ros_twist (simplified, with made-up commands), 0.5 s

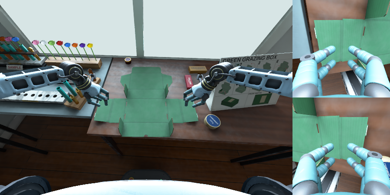R 477 -234 89, 0 26 -96, -1 -96 -26, 28, tips 19 -23 131, 19 21 131, -19 21 130, -19 -23 131. L 480 236 91, 0 -26 -96, 0 -96 26, 27, tips 19 23 131, 19 -20 130, -19 -21 131, -19 23 131. Base. Head 0 54. Camera 128 0 615, 59 0 -81, 0 -100 0

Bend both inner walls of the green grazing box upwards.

right_twist: {linear: {x: -0.002, y: -0.069, z: -0.140}, angular: {x: -0.10, y: -0.01, z: 0.00}}
right_gripper: {position: 0.030}
right_thumb: {thumb_x: 0.000, thumb_y: 0.000, thumb_z: 0.000}
right_index: {index_x: 0.000, index_y: 0.012, index_z: 0.003}
right_middle: {middle_x: 0.000, middle_y: 0.008, middle_z: 0.002}
right_ring: {ring_x: 0.000, ring_y: 0.000, ring_z: 0.000}
left_twist: {linear: {x: -0.001, y: 0.069, z: -0.139}, angular: {x: 0.10, y: -0.01, z: 0.00}}
left_gripper: {position: 0.029}
left_thumb: {thumb_x: 0.000, thumb_y: 0.000, thumb_z: 0.000}
left_index: {index_x: 0.000, index_y: -0.010, index_z: 0.003}
left_middle: {middle_x: 0.000, middle_y: -0.008, middle_z: 0.001}
left_ring: {ring_x: 0.000, ring_y: 0.000, ring_z: 0.000}
cmd_vel: {linear: {x: 0.000, y: 0.000}, angular: {z: 0.000}}
head: {pan: 0.00, tilt: 0.00}
